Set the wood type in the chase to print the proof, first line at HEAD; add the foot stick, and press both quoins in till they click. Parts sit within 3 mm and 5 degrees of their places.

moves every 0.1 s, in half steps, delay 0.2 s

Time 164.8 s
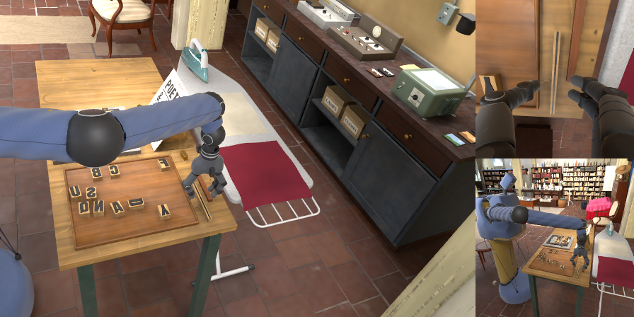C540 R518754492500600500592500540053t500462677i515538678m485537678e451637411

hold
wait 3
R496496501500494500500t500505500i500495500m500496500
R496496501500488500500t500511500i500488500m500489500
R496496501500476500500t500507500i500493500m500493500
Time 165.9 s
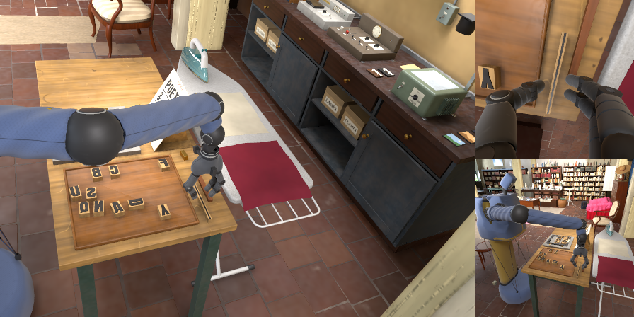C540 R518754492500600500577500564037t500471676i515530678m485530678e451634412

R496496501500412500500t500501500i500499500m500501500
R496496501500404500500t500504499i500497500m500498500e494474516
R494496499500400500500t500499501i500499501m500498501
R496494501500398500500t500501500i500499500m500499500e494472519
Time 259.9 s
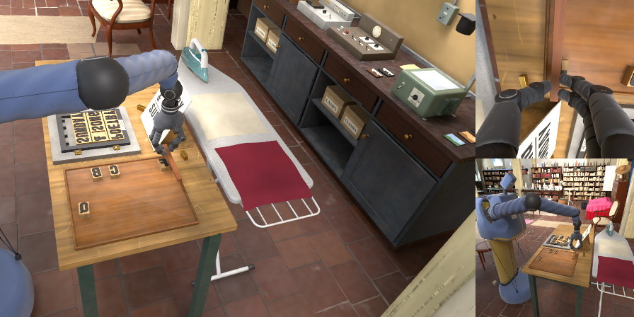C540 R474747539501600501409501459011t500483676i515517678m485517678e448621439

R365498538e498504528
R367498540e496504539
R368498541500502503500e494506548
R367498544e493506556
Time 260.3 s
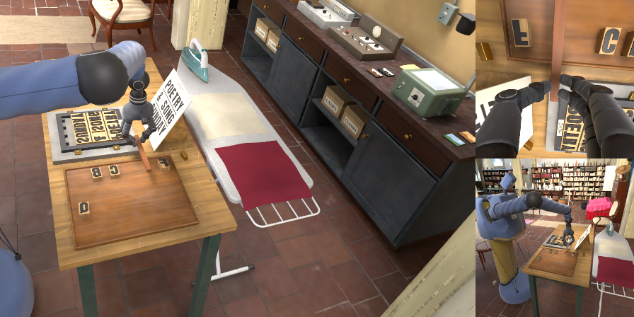C540 R442747548501600502409502459011t500483676i515517678m485517678e447620446

R371498546501500502500e489504564
R371500549501500502500e486508571
R374500549e484510575
R378498549e481508577
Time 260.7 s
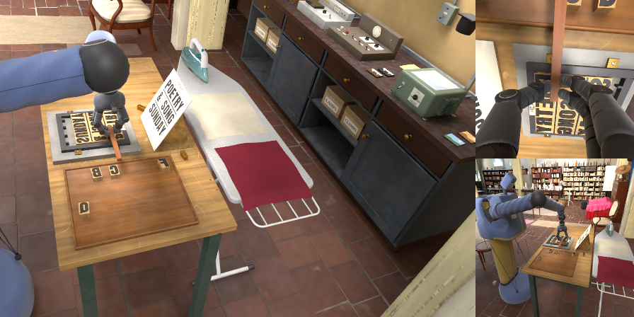C540 R418747557501600502409502459011t500483676i515517678m485517678e444621460

R387498548501500502500e478508574
R399500544e476510570
R415498540t500517493m500485494e478510562
R426498534501500502500e479510554
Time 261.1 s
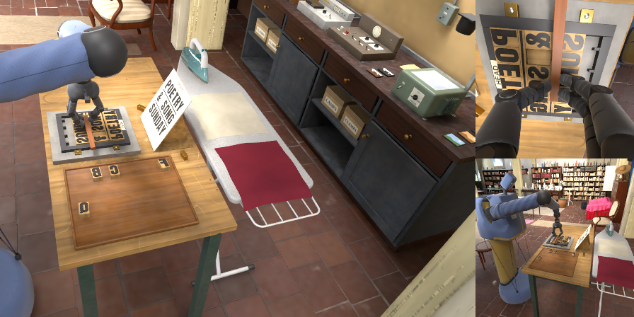C540 R391747569500600503408502460011t500483676i515517678m485517678e439621478

R442502529e482510544
R454508522
R469510515
R481510508
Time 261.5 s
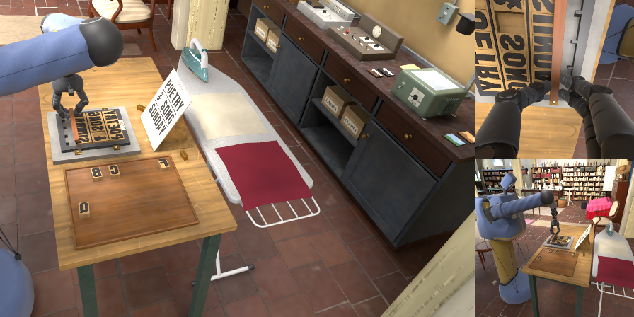C540 R379748574500600504408501460011t500483676i515517678m485517678e434623488

R491506504
hold
hold
hold
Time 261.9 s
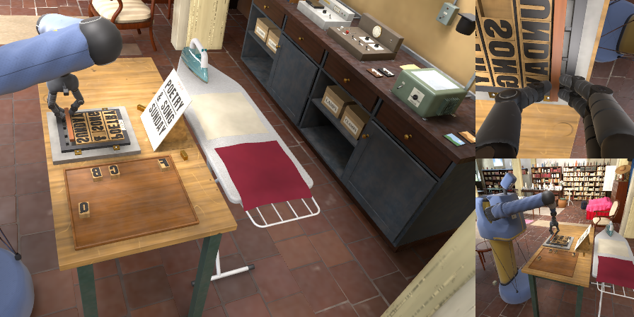C540 R376750576500600504408501460011t500483676i515517678m485517678e433624491

R498500501503500500500
R500502500506500501500
R500500497511500505500
R501498494515500507500
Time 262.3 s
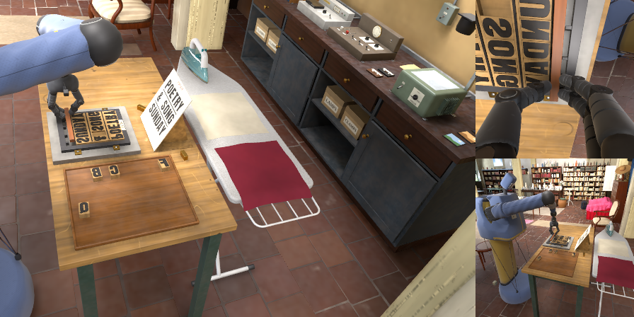C540 R376750576499600507408502460011t500483676i515517678m485517678e435625489

R501500494513500505500
R499504496510500503500
R497506500
R498506501501498502500
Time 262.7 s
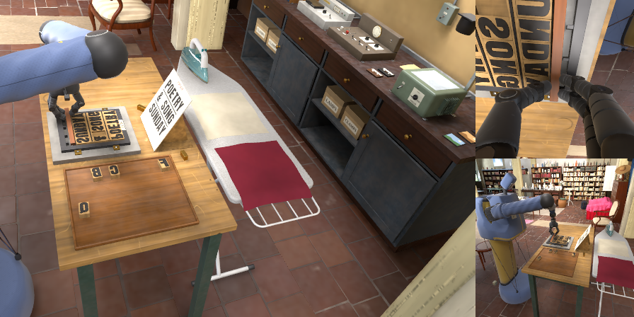C540 R376751575496599515408502460011t500483676i515517678m485517678e439629481

R496504501
hold
hold
R498498501
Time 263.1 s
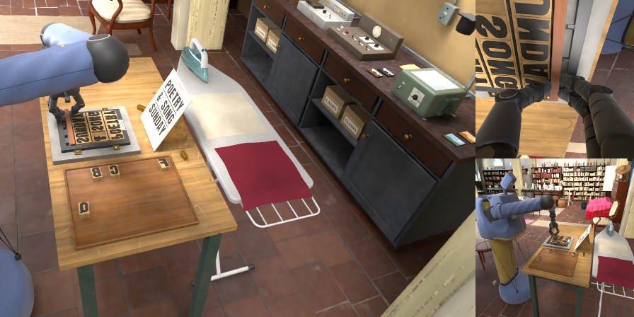C540 R376752575495599515409502459011t500483676i515516678m485517678e440630480

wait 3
Rt500514495i500486495m500487495
Rt500506498i500494498m500495498
Rt500499500i500501500m500501500
Rt500498500i500502500m500502500
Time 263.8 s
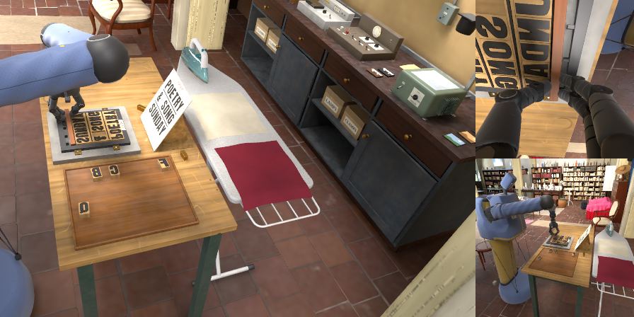C540 R376752575495599515409501459012t500482676i515517678m485517678e440630480

Rt500497500i500503500m500503500
Rt500496500i500504500m500504500
Rt500489500i500510500m500510500
Rt500478500i500518500m500517500
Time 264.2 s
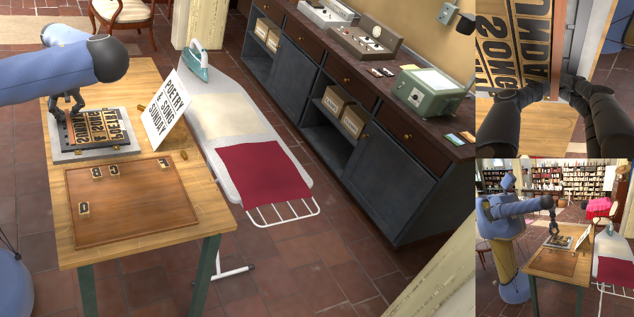C540 R376752575495599515409501459017t500480676i515519678m485519678e440630480

Rt500476499i500516500m500516500
Rt500483499
Rt500498500
Rt500504501
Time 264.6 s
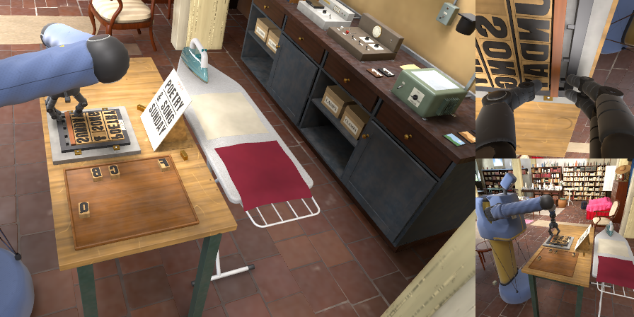C540 R376752575495599515409501459059t500455676i515537678m485537678e440630480

Rt500505501
Rt500503500
hold
Rt500501500
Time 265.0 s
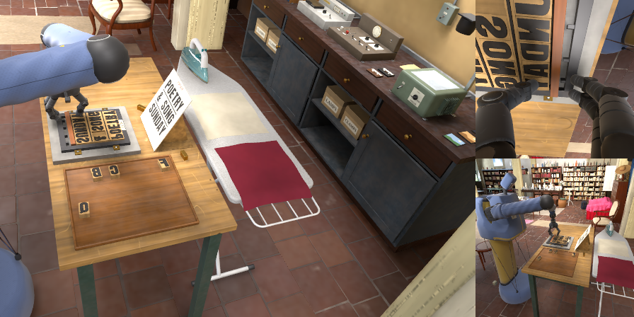C540 R376752575495599515409501459057t500459677i515538678m485539678e440630480

R497500500
R497498500
R498494501
R497488502
R497486502
R497486500
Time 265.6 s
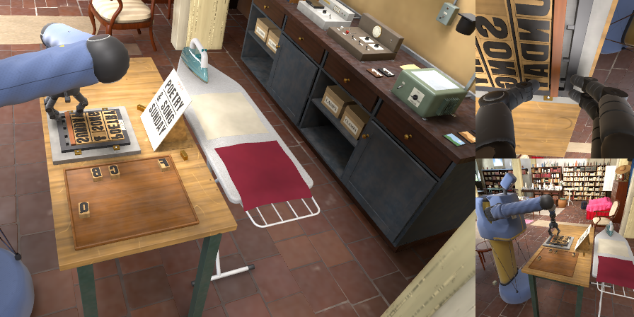C540 R376751575495599515409501459056t500460676i515538678m485539678e440629479

R497490500
hold
R497496502
hold
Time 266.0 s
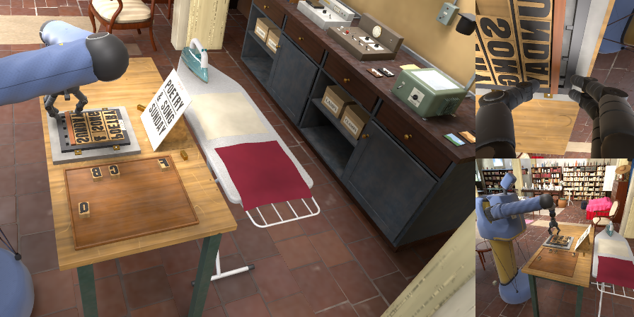C540 R376749575495599515409501459056t500460676i515538678m485539678e440628479

hold
R498498511497502500500
R500498524493502497500
R500498546489500495500
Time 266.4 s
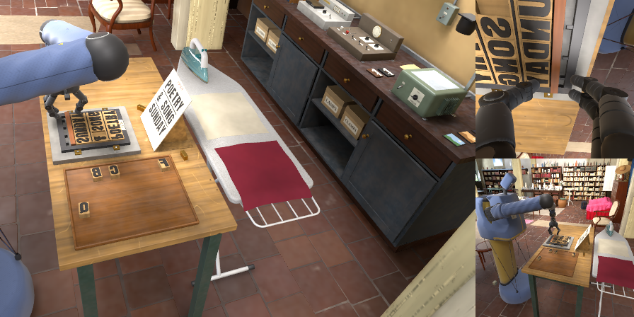C540 R376749576495599515408501460056t500460676i515538678m485539678e440628480

R502498562488500494500
R502498569487502495500
R503498567487502495500
R503498549489502495500
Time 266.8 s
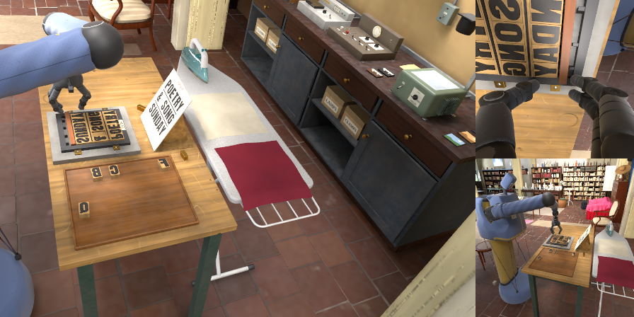C540 R378749589498600505408500461056t500460677i515538678m485539678e432626495

R500500532494502495500e468492545
R500506514
R496514505499500498500
R497518500
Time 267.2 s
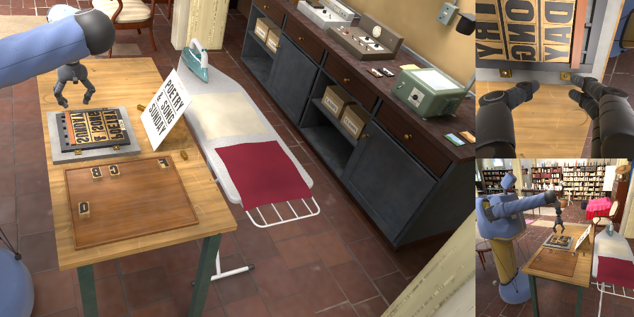C540 R378749595500600500408500461056t500460677i515538678m485539678e425625505

R499516498
R500512497
R501508494
R503504490
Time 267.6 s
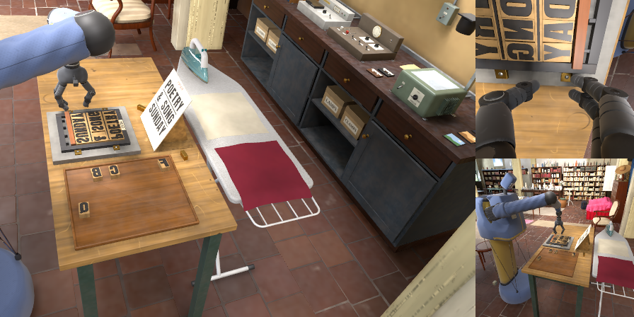C540 R378753595500600500408500461056t500460677i515538678m485539678e425628506

R504500488
R504498485
R504498485
R502498489
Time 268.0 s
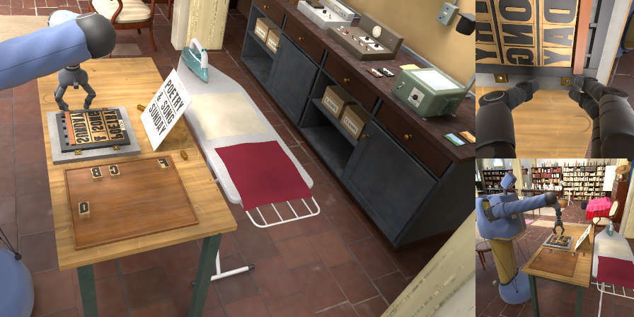C540 R380754592500600500408500461056t500460677i515538678m485539678e427628504

R501500494
R501502494
R499504496
R498502501
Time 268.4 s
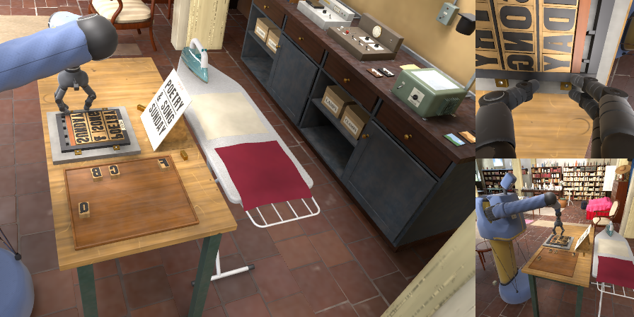C540 R380754590500600500408500461056t500460677i515538678m485539678e428628502

R498498504
R498490504
R497480500
R499480488502500496500
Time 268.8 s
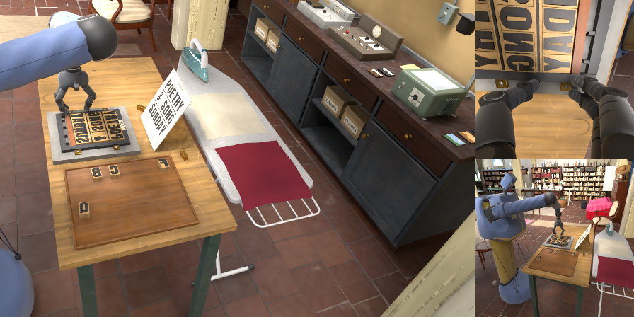C540 R380753591500600500408500461056t500460677i515539678m485539678e428628502

R503484476504500495500
R506486457504500492500
R512486438505500487500e518470456
R515488424506500484500e517464451
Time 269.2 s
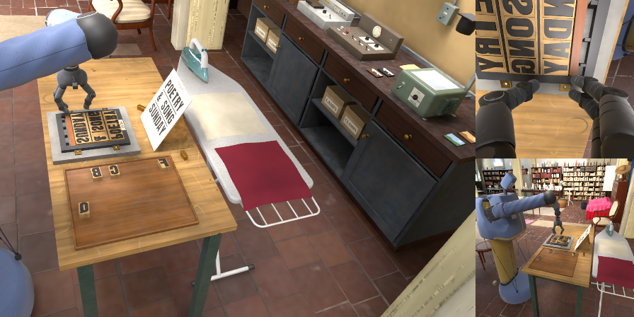C540 R382750584505600503408506461056t500460677i515539678m485539678e430624498

R516490415507500483500
R516494418507500483500
R514496429506500484500
R509500450502500489500
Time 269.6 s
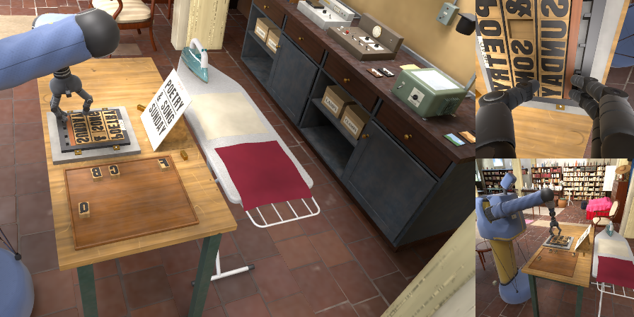C540 R385748569516598508409518462056t500460677i515539678m485539678e433617487

R504502471500500493500
R501502487
hold
hold
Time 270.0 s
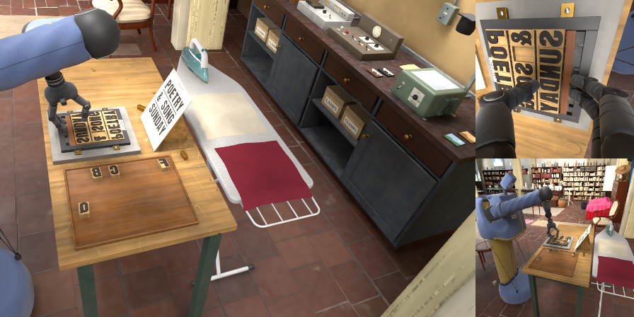C540 R387749561522597510411524462056t500460677i515539678m485539678e434616484

hold
R498500501
R498504501500498500500
R498512501
R498516501
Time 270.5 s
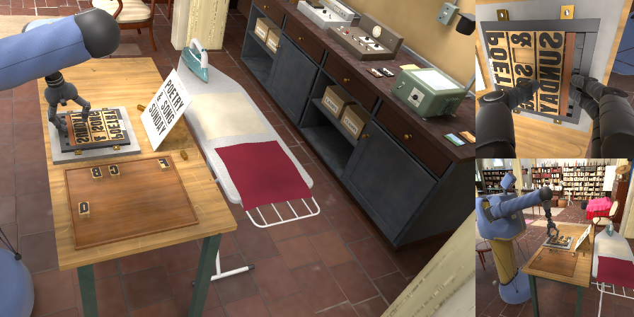C540 R387750561522597510411524461056t500460677i515539678m485539678e434616484

R498516501
R498512501
R500506503
R501502504
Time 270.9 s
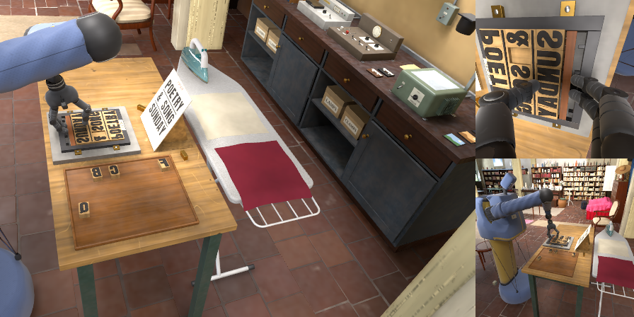C540 R388753561522597509411524461055t500460677i515538678m485538678e435619485

R503502505
R505502504
Re500498497
R501500502
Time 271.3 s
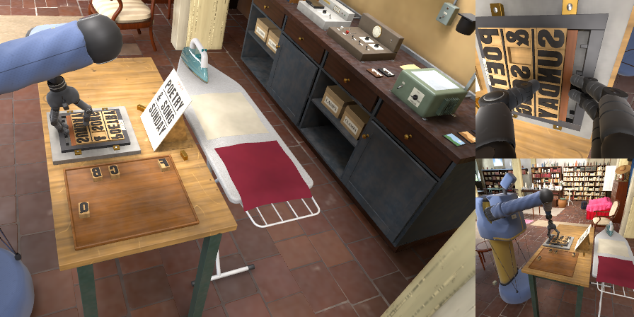C540 R389753562522597509411524461056t500460677i515539678m485539678e435620484

hold
hold
R501496502t500498500i500502500m500502501
R501490502
R498486501i500502500
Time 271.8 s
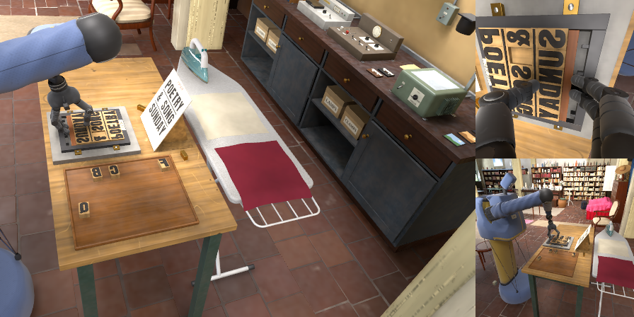C540 R389753562522597509411523461057t500460676i515540678m485540678e435619484

R496484501i500501500
R496482501i500499500m500500499
R498480501i500499500
R506480498
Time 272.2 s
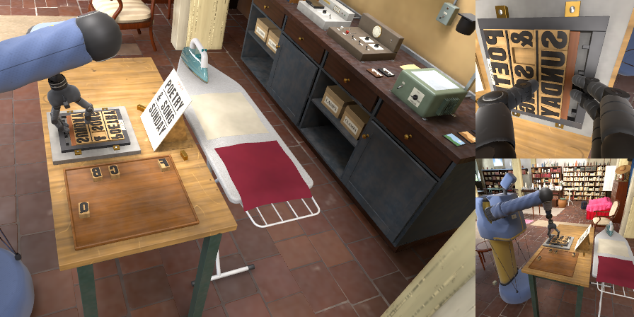C540 R389750562522597510411524461060t500458676i515541678m485541679e434617483

R515480494
R528486488
R543494482
R562498476
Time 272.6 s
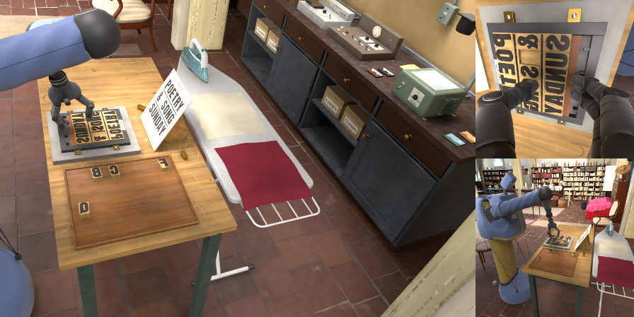C540 R392747561522597510411524461060t500458676i515541678m485541678e436614479

R575498472
R591498466e529504416
R605498461e529504406
R617496457502498499500e527508396
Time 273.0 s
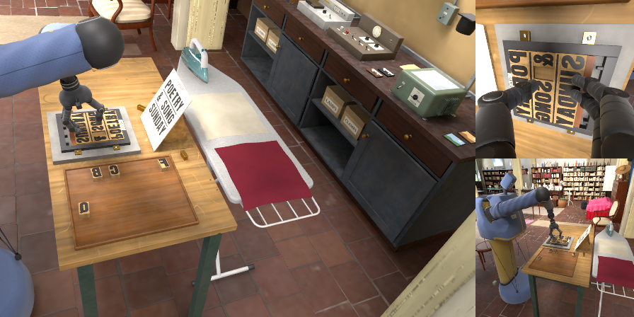C540 R406747555522597509411524461060t500458676i515541678m485541678e441615464

R624496454502492499500e525512390
R630496455500482500500e523516386
R627496458498470501500e518516393
R625498459498458501500e512516399
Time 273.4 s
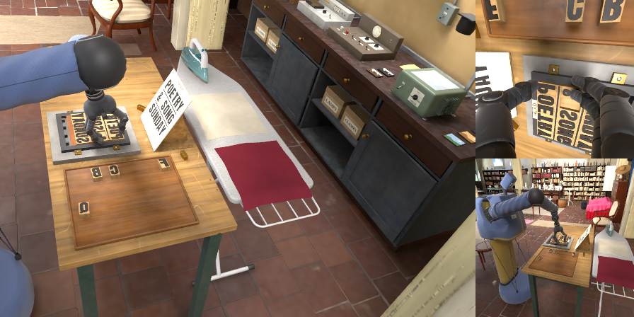C540 R432747545521597511413524457060t500458676i515541678m485541678e446617441

R623496463498448501500e506510411
R621496467498440501500e499498432
R619496471497436500500e497494453
R618496476497434500500e498498477
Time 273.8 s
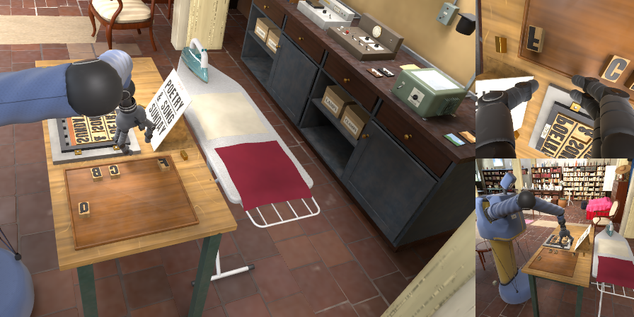C540 R460747536514598515431520430060t500458676i515540678m485541678e447617423

R622496483497432500500e501502502
R621496496496430501500e501502533
R612496514494428499500e500502570
R591498536496428498500e502514594
